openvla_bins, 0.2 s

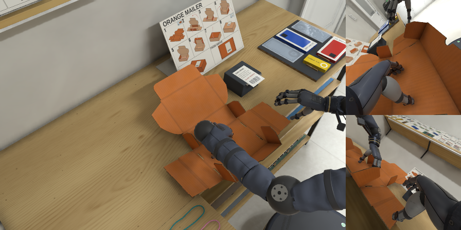R 436 -19 1232, -61 32 72, -73 -58 -37, 84, tips 15 -3 124, 21 96 126, 4 96 126, -13 97 121, -27 95 107. L 180 119 1193, 1 63 77, -61 62 -50, 82, tips 14 2 125, 21 -96 125, 4 -95 126, -12 -97 122, -28 -97 106. Base. Camera 1855, 0 -65 -76

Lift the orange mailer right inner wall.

140 144 128 135 114 152 223 128 128 128 128 128 128 128 128 128 128 128 128 128 128 128 128 128 128 128 128 128 179 129 129 127 128 128 128 128 127 127 128 128 128 128 128 128 128 128 128
